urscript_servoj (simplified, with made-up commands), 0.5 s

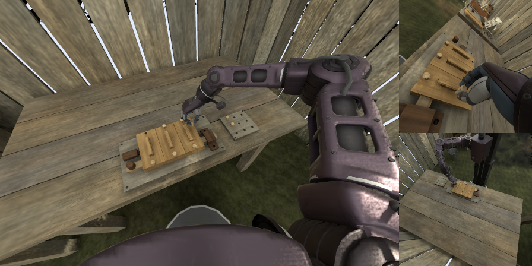R joints 100 30 -112 92 128 -46 -52, 479 -1 119, -1 0 -100, -9 100 0, 11, tips 12 27 104, 20 51 106, 5 51 105, -8 35 51, -18 34 47. Torso joints 645. Base. Camera 124 -7 536, 58 -4 -82, -7 -100 0
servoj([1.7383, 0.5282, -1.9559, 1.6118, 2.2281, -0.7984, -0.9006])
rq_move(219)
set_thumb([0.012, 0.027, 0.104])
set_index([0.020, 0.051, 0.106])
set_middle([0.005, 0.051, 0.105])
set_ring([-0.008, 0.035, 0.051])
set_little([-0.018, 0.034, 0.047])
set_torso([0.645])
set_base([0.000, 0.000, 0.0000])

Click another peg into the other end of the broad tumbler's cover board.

servoj([1.6676, 0.1437, -1.8750, 1.2969, 2.2750, -0.8790, -0.9493])
rq_move(255)
set_thumb([0.013, 0.032, 0.103])
set_index([0.020, 0.048, 0.105])
set_middle([0.005, 0.048, 0.104])
set_torso([0.646])
set_base([0.000, 0.000, 0.0006])
